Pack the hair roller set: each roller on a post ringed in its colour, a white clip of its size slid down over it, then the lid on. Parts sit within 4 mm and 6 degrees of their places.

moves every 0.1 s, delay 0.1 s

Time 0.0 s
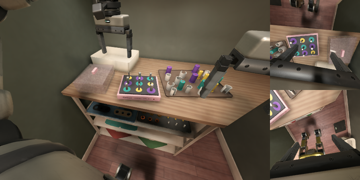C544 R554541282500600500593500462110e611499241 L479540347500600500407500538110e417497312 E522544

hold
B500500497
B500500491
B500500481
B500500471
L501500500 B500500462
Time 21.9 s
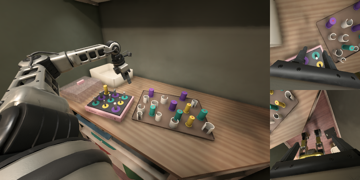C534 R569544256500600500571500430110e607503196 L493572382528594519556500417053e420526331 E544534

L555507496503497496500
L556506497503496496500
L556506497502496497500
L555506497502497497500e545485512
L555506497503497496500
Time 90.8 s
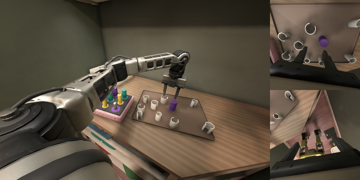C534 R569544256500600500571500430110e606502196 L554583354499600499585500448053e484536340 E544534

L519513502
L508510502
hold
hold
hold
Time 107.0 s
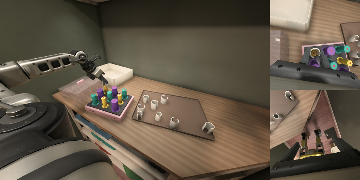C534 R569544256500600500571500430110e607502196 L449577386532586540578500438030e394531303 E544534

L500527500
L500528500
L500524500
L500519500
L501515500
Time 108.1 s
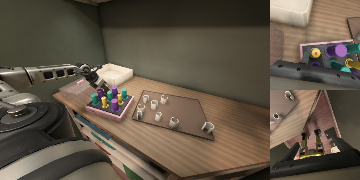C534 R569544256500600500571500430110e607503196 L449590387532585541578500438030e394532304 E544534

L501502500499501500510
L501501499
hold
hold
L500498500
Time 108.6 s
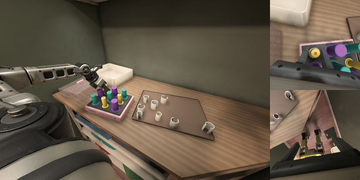C534 R569544256500600500571500430110e607502196 L449590386533585540578500437040e394531303 E544534

L500489501
L500477500
L502463500499500501500
L507455499
L523462497497500502500
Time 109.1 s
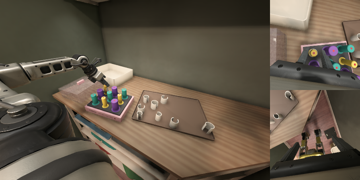C534 R569544256500600500571500430110e607502196 L450575386532586540578500437040e394531303 E544534

L539476495496500503520
L549492494496500504500
L553503493495500504500
L554509492495500504500
L554509492495500504500
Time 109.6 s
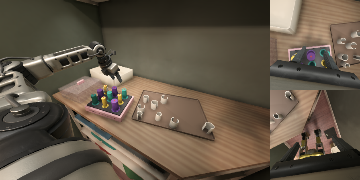C534 R569544256500600500571500430110e607502196 L476570382526591532578500437060e406533321 E544534

L553509493495500504500
L553509493495500504500
L554509492495500504500e545506530
L554509492495500504500
L553508493496500504500
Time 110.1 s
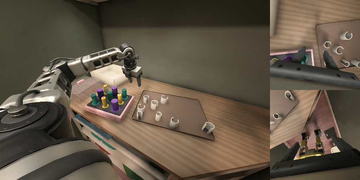C534 R569544256500600500571500430110e607502196 L503575378519595523578500437060e425537335 E544534

L553509493495500503500
L554509492495500503500
L554509492495501504500
L553510492496501504500
L551513493497500503500
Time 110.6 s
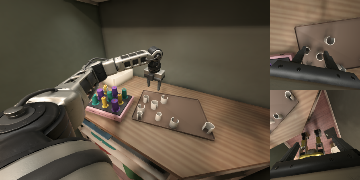C534 R569544256500600500571500430110e607502196 L535580373511599513577500437060e462539344 E544534

L542520494498500501500
L531525496499500500500
L517523498
L506516499
L501508500
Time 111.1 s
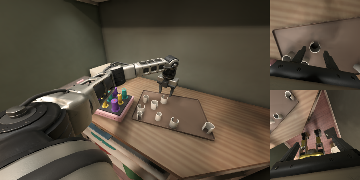C534 R569544256500600500571500430110e607502196 L550591371509599511578500437060e477543342 E544534

hold
hold
hold
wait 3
L499507501
L499514502500500501500
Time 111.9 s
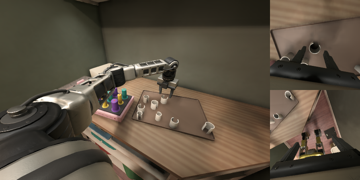C534 R569544256500600500571500430110e607502196 L550592371509599511578500437060e477544342 E544534

L500519503
L502520503
L501516501
L501510501
hold
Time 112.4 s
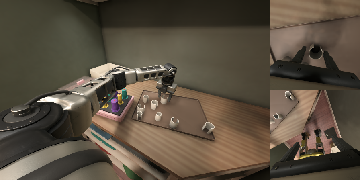C534 R569544256500600500571500430110e607502196 L550601372508599511578500437060e478547341 E544534

hold
L500500500500500500479
hold
hold
hold
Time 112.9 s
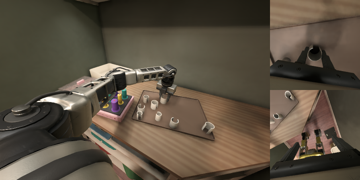C534 R569544256500600500571500430110e607502196 L550602373508599511578500437043e478548341 E544534

L500498499
L500490499
L500478500
L500464501
L499454500499499500500
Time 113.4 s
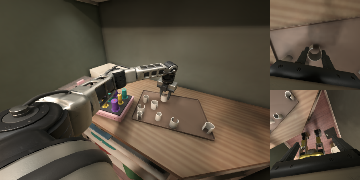C534 R569544256500600500571500430110e607502196 L550593373509599511578500437043e478544341 E544534

L491451500500497500500
L480455502500496500500
L465468503500496500500
L453482503499495500500
L448491504499495500500
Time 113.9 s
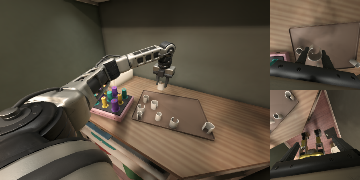C534 R569544256500600500571500430110e607502196 L538573373508599512581500442043e470536343 E544534

L447496504500495500500
L447498503500495501500
L446498503499495501500
L447497504499496500500
L447497504500496500500
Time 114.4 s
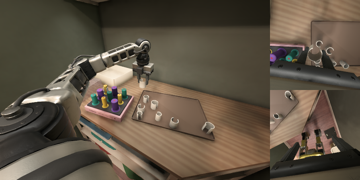C534 R569544256500600500571500430110e607503196 L506571376507599512587500450043e439536341 E544534

L447497504500495500500
L447497504500495501500
L447497504500496501500
L448498503499496500500
L453501503
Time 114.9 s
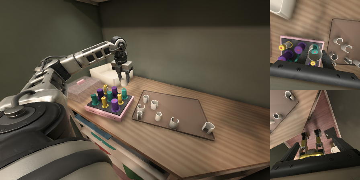C534 R569544256500600500571500430110e607502196 L477569378506599513591500458043e417535330 E544534

L461505503500499500500
L475507502
L487508501
L495506500
hold
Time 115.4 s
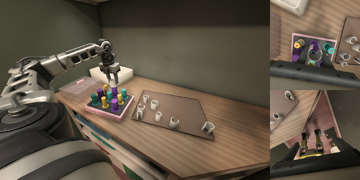C534 R569544256500600500571500430110e607502196 L464572379506599513591500459043e410534324 E544534

hold
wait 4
L501506500
L502513500
L501519500
L500522500
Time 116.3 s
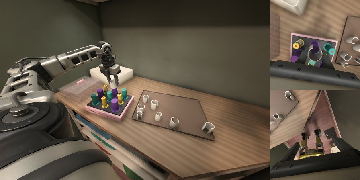C534 R569544256500600500571500430110e607502196 L465576379506599513591500459043e409534324 E544534

L500524500
L500525500
L500523500
L500520500
L500516500
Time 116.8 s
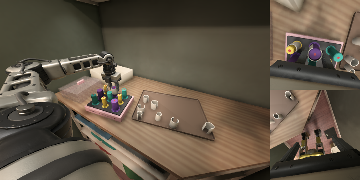C534 R569544256500600500571500430110e607502196 L465588379506599513591500459042e409534323 E544534

L500512500
L500511500
L500515500
hold
hold
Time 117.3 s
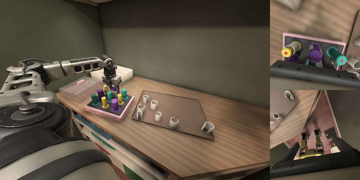C534 R569544256500600500571500430110e607503197 L465590380506599513591500459043e409534324 E544534

hold
L500519500
L500522500
L500522500499499501500
hold
hold
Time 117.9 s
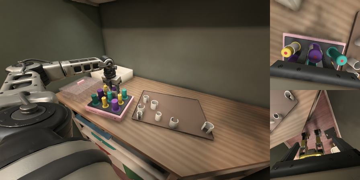C534 R569544256500600500571500430110e607503197 L465591380506599515591500459043e408534324 E544534

L500511500
L500503500497500501510
L500501500
L501498500
hold
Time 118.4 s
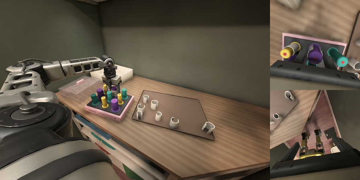C534 R569544256500600500571500430110e607502196 L465591379505599513591500459053e409534323 E544534

L500497500
L500489501
L500478500
L502465499
L507457497500501500500
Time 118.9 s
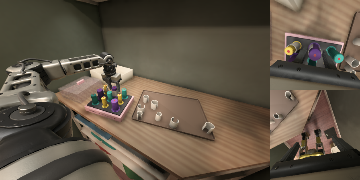C534 R569544256500600500571500430110e607502196 L465584379506599513591500459053e409534323 E544534

L520463490500502500500
L534475483500503500500
L544490479500504501500
Re500500500 L547502477500504501500e523501517
L548508476500505500500
